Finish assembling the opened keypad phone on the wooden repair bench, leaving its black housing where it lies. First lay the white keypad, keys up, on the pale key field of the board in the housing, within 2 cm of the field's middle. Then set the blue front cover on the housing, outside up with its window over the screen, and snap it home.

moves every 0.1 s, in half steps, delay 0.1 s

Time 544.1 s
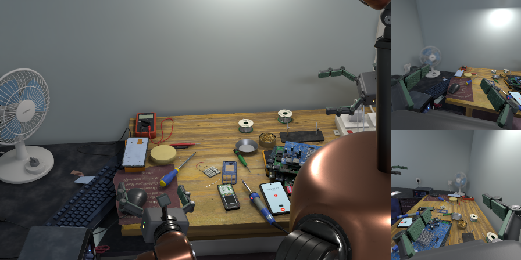C534 R593745663400507499497466594138e694773591 L465734537474507596593527524138e500779404

hold
R500492500 L500492498
R502478498e494490500 L502478498e504490508
R502458498e490476501 L502458498e507476512
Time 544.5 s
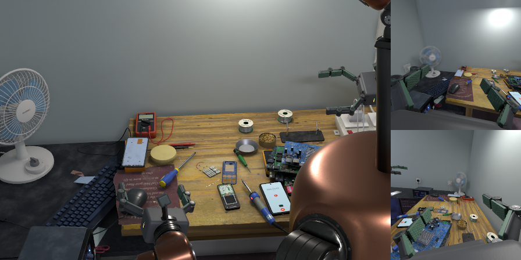C534 R593744663400507499497466594138e694773591 L465733537474507596593527524138e500779404

R502440498e488462501 L502438498e507462516
R502430498e492450504 L502430498e501450514
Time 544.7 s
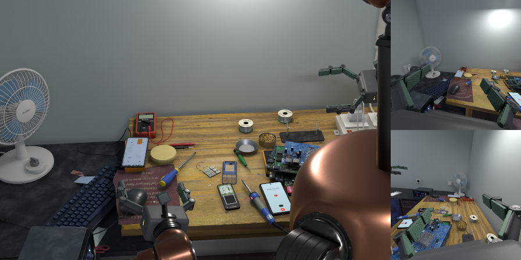C534 R593741663400507499497466594138e693771591 L465730537474507596593527524138e501776406

R500432500500500500500e494446504 L500430500500500500500e499448512
R498436500e496446504 L500438502e500446508
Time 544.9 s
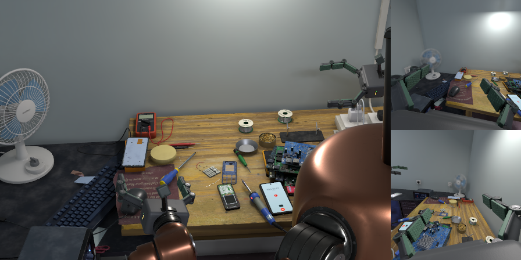C534 R594735663400507499497466594138e693766591 L465724536474507596593527524138e500772407

R498450500e496450500 L498450502e508450506
R498468500e494462496 Le514462501
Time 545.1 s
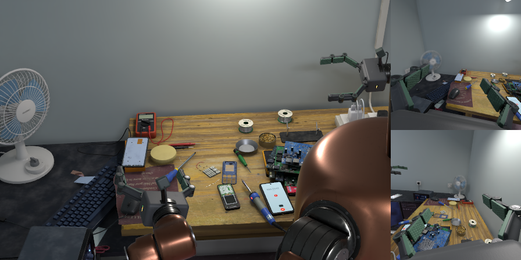C534 R594730663400507499497466594138e692762591 L465719537474507596593527524138e501768407

Re496478496
hold
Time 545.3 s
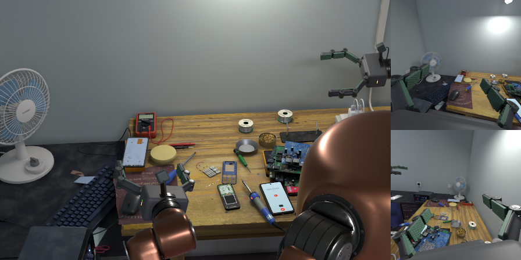C534 R593728663400507499497466594138e692760591 L465716537474507596593527524138e502765407

hold
hold
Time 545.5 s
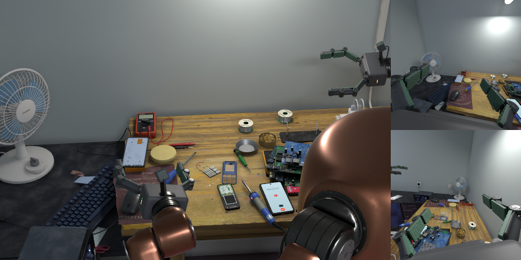C534 R593728663400507499497466594138e692759591 L465716537474507596593527524138e502765407

hold
R490504497500498496460
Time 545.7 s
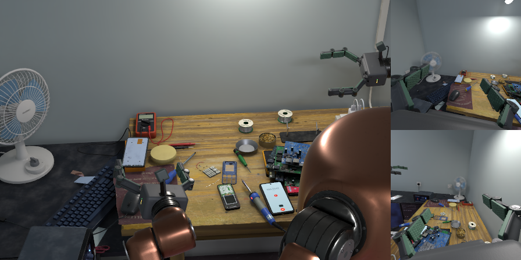C534 R593727663400507499497466594138e692759591 L465716537474507596593527524138e502765407

R474512494499498490460
R445526483501494482460
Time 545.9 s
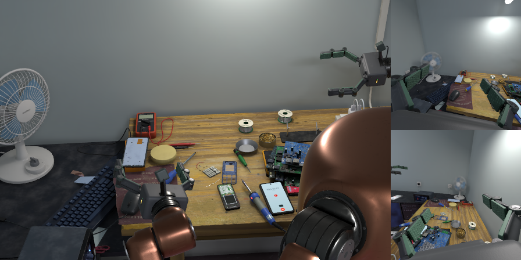C534 R592728662400509499496466594134e692759592 L465716537474507596593527524138e502765407

R418538475502492472460
R396550468502488464460
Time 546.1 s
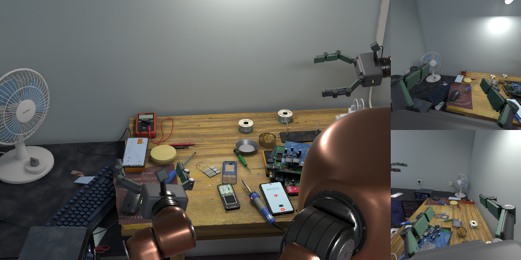C534 R586731661401515497492466594118e692757594 L465716537473507596593527524138e502765407

R382556465502488460460
R376562463502488458460
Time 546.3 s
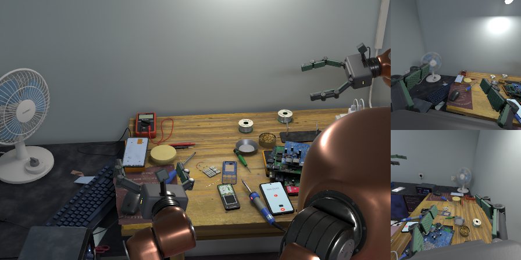C534 R575736657404528492483468593095e691753600 L465716537473507596593527524138e502765407

R374564461503488456460
R374564461503486456465
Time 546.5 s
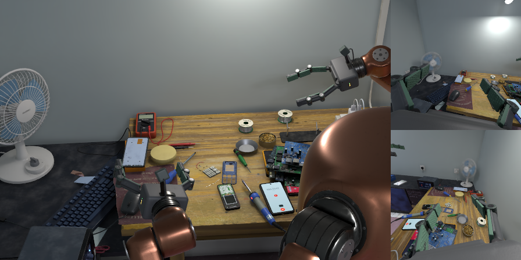C534 R567740655407536490478469593081e688748607 L465716537473507596593527524138e502765407

R374564461503486456500
R376566463503486456500e404444598
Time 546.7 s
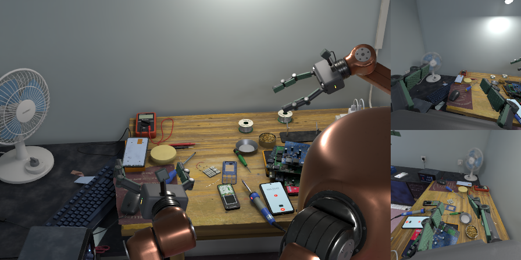C534 R557745652413547486471471591063e682742615 L465716537473507596593527524138e502765407

R378568463503488456500e385452591
R378568463503488456500
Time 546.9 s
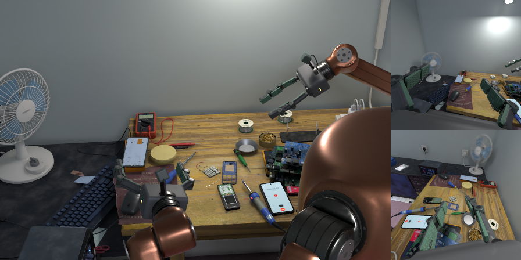C534 R547751649420557483464475590056e674739622 L465716537473507596593527524138e502765407

R378568463503488456500
R378570463503488456500
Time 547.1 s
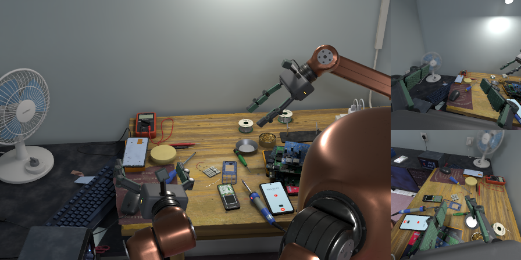C534 R537756646427566481458479588056e663736628 L465716537473507596593527524138e502765407

R378574465503486454500
R380578465503486454500
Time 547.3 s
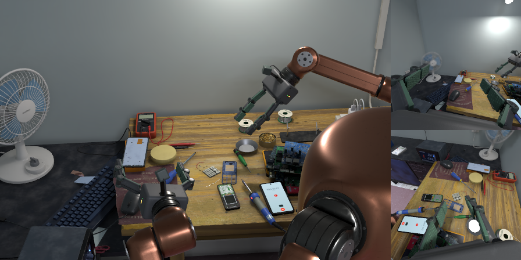C534 R527762643437575479452484586056e650734633 L465716537473507596593527524138e502765407

R384580465503486456500
R396582466506488458500
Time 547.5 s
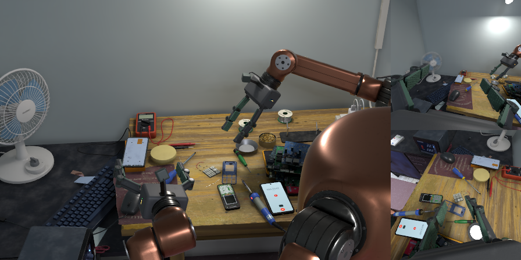C534 R518769641448582476447490584056e635733635 L465716537473507596593527524138e502765407

R408580471506490462500
R433568478504492470500
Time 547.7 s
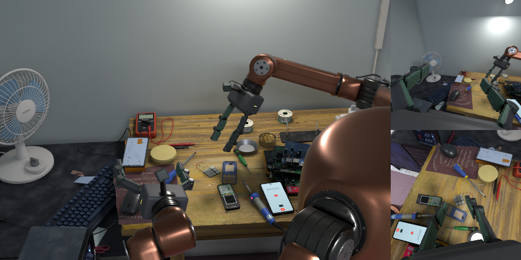C534 R508777638460588476443497582056e621732635 L465716537473507596593527524138e502765407

R453550485503494480500
R475530491
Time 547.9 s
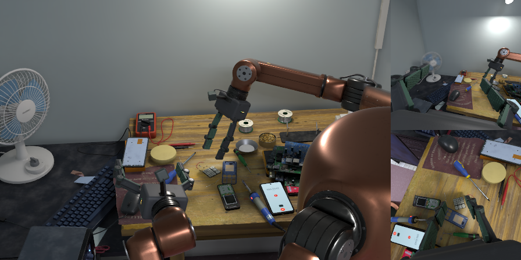C534 R505781637466591475441500581056e613732634 L465716537473507596593527524138e502765407

R490514497502498494500
R498504498502500498500
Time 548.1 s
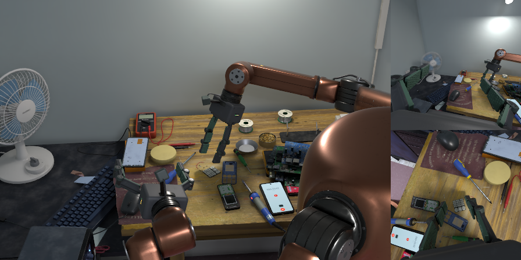C534 R504782636467591475441500581056e610731633 L465716537474507596593527524138e502765407

hold
hold
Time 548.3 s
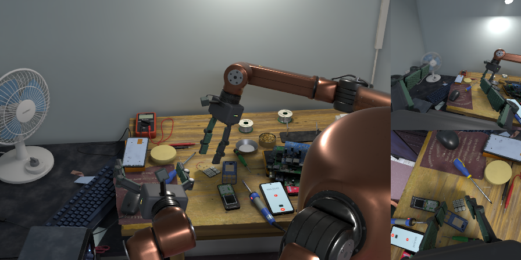C534 R504782636467591476441500581056e610731633 L465716537474507596593527524138e502765407

R500500500
R500502500
R500514500 L500500500
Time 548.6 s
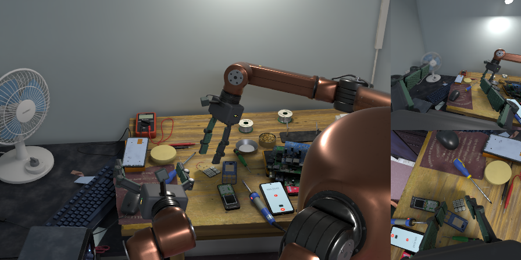C534 R504782636467591476441500581056e610731633 L465716537474507596593527524138e502765407

R502528500
R506548502
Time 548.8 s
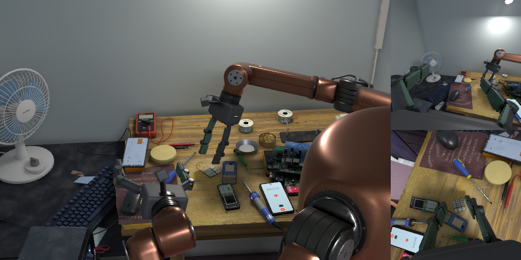C534 R504783636467591476441500581056e610732633 L465716537474507596593527524138e502765407

R506562502
R506562502
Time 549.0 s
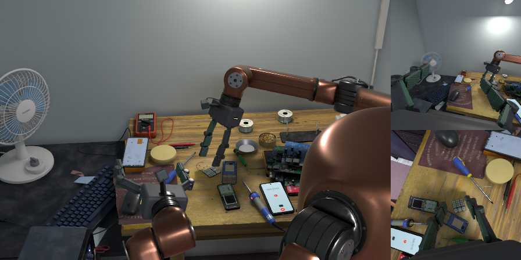C534 R504787636467591476441500581056e610734633 L465716537474507596593527524138e502765407

R502554500
R502540500e499524490
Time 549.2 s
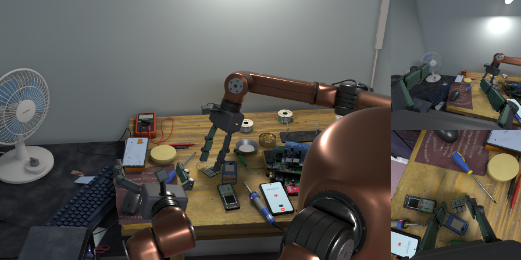C534 R505792637467591476441500581056e611736632 L465716537474507596593527524138e502765407

R500526500
hold
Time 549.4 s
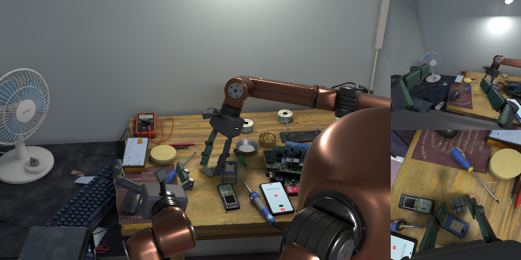C534 R505796637467591476441500581056e610738631 L465716537474507596593527524138e502765407

hold
hold
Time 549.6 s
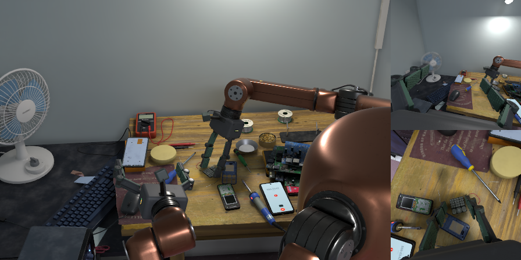C534 R504797637467591476441500581056e610738631 L465716537474507596593527524138e502765407

R502500500
hold
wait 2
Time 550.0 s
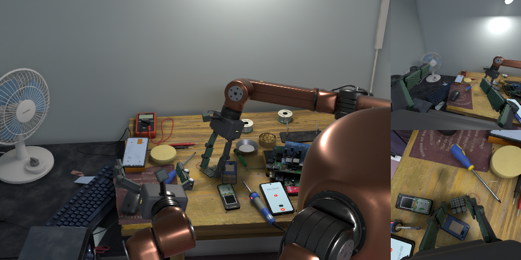C534 R505797637467591476441500581056e611738631 L465716537474507596593527524138e502765407

R500500500
R500504500
R500506500
R500508500
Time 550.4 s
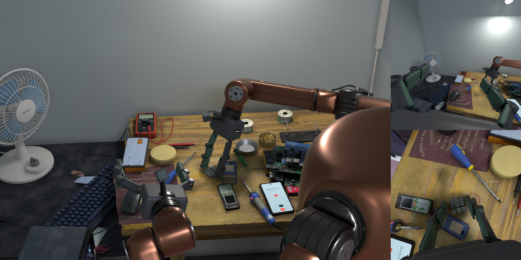C534 R505797637467591476441500581056e610738631 L465716537474507596593527524138e502765407

R500500500
hold
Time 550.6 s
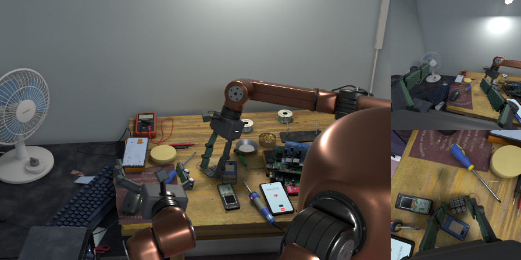C534 R505797637467591476441500581056e610738631 L465716537474507596593527524138e502765407

hold
hold
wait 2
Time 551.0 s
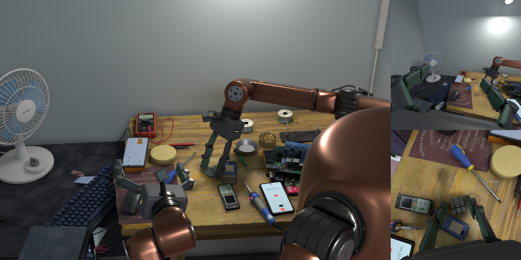C534 R505797637467591476441500581056e610738631 L465716537474507596593527524138e502765407

hold
R500500500500500500481
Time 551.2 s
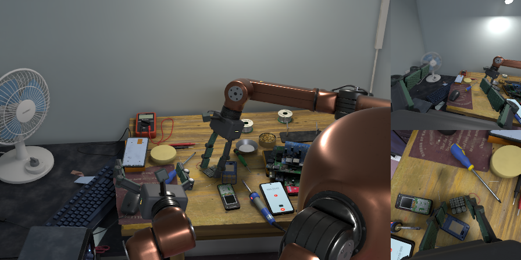C534 R505797637467591476441500581056e610738631 L465716537474507596593527524138e502765407

hold
hold
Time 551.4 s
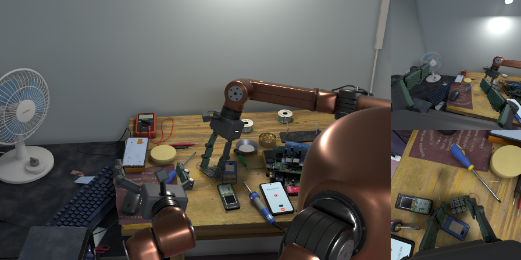C534 R505797637467591476441500581047e610738631 L465716537474507596593527524138e502765407

hold
hold
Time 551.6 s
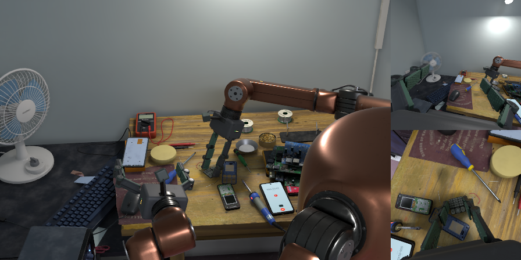C534 R505797637467591476441500581041e610738631 L465716537474507596593527524138e502765407

hold
hold
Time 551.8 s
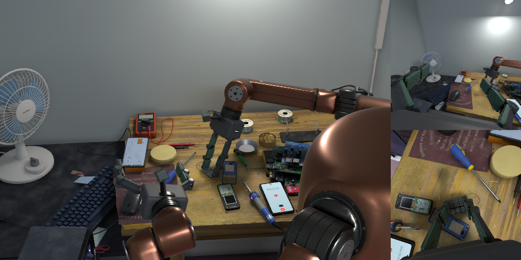C534 R505797637467591476441500581041e610738631 L465716537474507596593527524138e502765407

R502502498500500500495
hold
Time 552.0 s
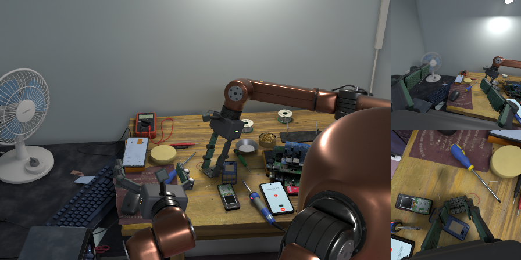C534 R505797637467591476441500581041e610738631 L465716537474507596593527524138e502765407

hold
hold
R500502500
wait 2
R500496500500504500500
R500490500500510500500
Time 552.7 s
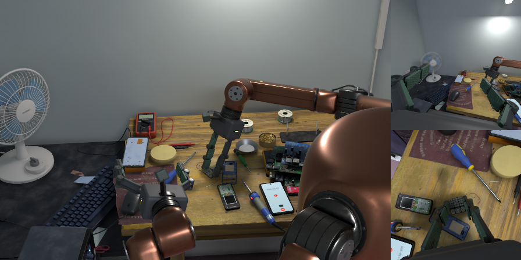C534 R505797637467591476441500581041e610738631 L465716537474507596593527524138e502765407

R500480500500522500500
R500468500500532500500
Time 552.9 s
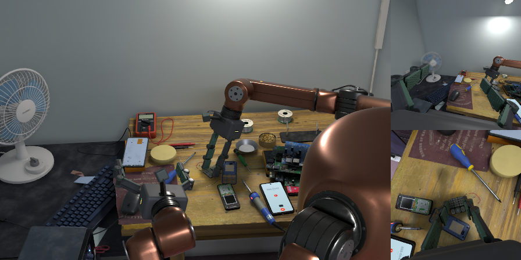C534 R505796637467591477444500583041e611738631 L465716537474507596593527524138e502765407

R502464496500540500500
R502464494500546500500
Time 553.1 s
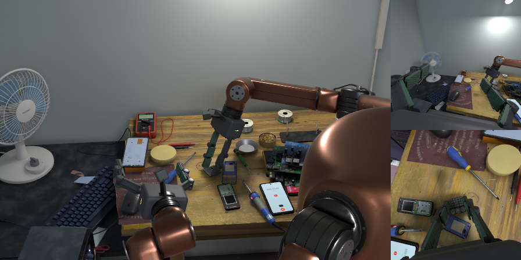C534 R505794637465591480451500587041e613737632 L465716537474507596593527524138e502765407

R503468490500548500500
R505472488498550500500
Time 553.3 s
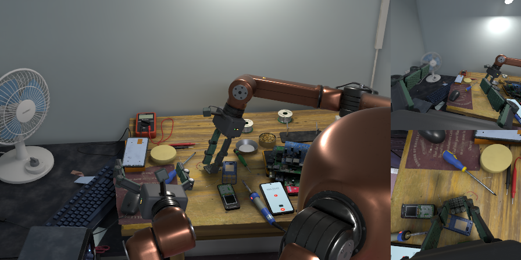C534 R505791636463592485463500593041e616736633 L465716537474507596593527524138e502765407

R507476484498550500500
R509480483500550500500
